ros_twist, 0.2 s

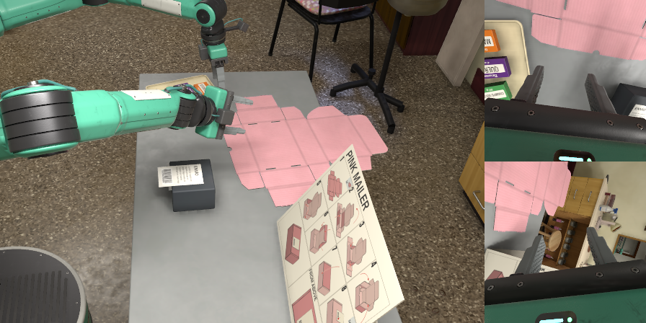R 760 -112 1075, 79 39 -47, 30 42 86, 60. L 757 199 977, 11 -10 -99, 5 -99 11, 60. Base. Camera 513 -1128 1847, 18 73 -66, 98 -20 5

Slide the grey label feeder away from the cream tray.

right_twist: {linear: {x: -0.002, y: 0.038, z: -0.175}, angular: {x: 0.05, y: 0.99, z: -0.78}}
right_gripper: {position: 0.060}
left_twist: {linear: {x: 0.077, y: 0.034, z: -0.054}, angular: {x: 0.07, y: -0.09, z: 0.02}}
left_gripper: {position: 0.060}
cmd_vel: {linear: {x: 0.000, y: 0.000}, angular: {z: 0.00}}
